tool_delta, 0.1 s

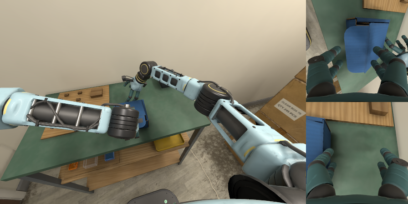R -145 459 502, -57 81 10, -20 -26 94, 103, tips 19 -60 132, 19 59 131, -19 60 131, -19 -60 131. L -96 418 266, -12 84 53, -19 -54 82, 69, tips 19 43 131, 19 -43 131, -19 -43 131, -19 43 131. Base. Head -15 47. Camera 521, 0 73 68, 100 0 0

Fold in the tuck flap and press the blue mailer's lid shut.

R500500500500500500501t500499499i500500500m500500500r500500500 L500507509497500500501t500501500i500500500m500500500r500500500 B500500500 E500500
